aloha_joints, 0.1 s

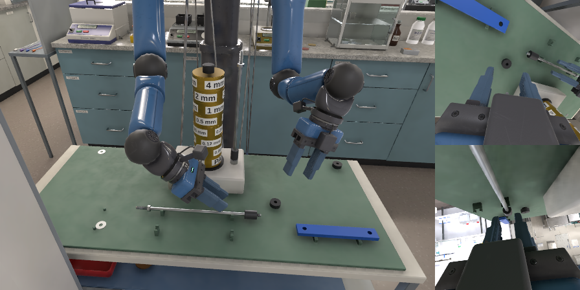R joints -14 30 56 50 -80 94, 579 84 68, -5 76 -64, -100 -6 1, 26. L joints 15 12 108 19 -110 12, 519 264 132, 22 -27 -94, 29 -90 32, 48. Torso joints 724. Base. Camera 1058 124 547, -83 -9 -56, -12 99 2
[0.267, 0.202, 1.879, 0.338, -1.914, 0.204, 0.51, -0.247, 0.518, 0.985, 0.871, -1.389, 1.642, 0.27, 0.724, 0.000, 0.000, 0.000]

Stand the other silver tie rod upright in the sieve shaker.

[0.161, 0.281, 1.795, -0.020, -1.900, 0.578, 0.51, -0.252, 0.522, 0.973, 0.872, -1.376, 1.639, 0.27, 0.724, 0.000, 0.000, 0.000]
